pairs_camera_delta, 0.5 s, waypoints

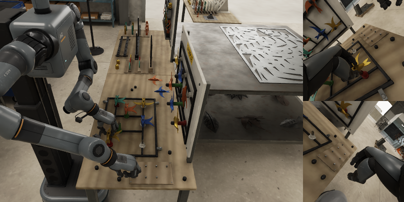R -98 291 892, -2 78 62, 98 -10 15, 26, tips 16 25 124, 25 68 125, 6 68 124, -13 40 66. L -213 157 1109, 0 78 62, -100 0 0, 16, tips 17 -30 123, 25 -62 125, 6 -62 125, -13 -42 57. Base. Camera 913, 4 -79 -62

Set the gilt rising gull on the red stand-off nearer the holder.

R: position x=+0 y=+0 z=+0 grip=+1 thumb thumb_x=+0 thumb_y=+0 thumb_z=+0 index index_x=+0 index_y=+0 index_z=+0 middle middle_x=+0 middle_y=+0 middle_z=+0 ring ring_x=+0 ring_y=+0 ring_z=+0 | L: position x=-1 y=+16 z=+15 rotation rx=-0.3 ry=+2.4 rz=-0.7 grip=-15 thumb thumb_x=+1 thumb_y=-8 thumb_z=-1 index index_x=+0 index_y=+5 index_z=-1 middle middle_x=+0 middle_y=+3 middle_z=-1 ring ring_x=+0 ring_y=+1 ring_z=+0 | base forward=+0 left=+0 turn_left=+0.0
